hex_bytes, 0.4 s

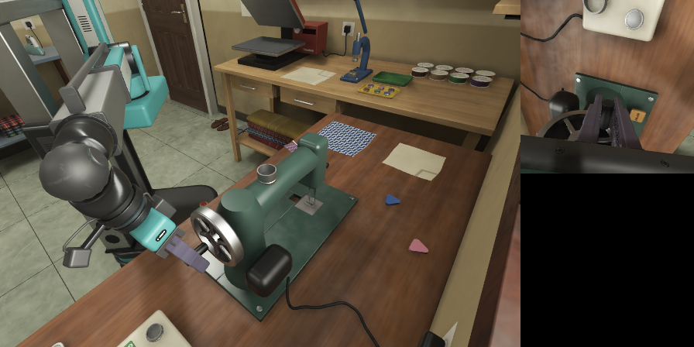R -153 442 294, 36 93 11, -74 21 65, 18. Camera 564, -5 62 78, 100 7 0

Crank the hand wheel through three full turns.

8245D8888800800800E43
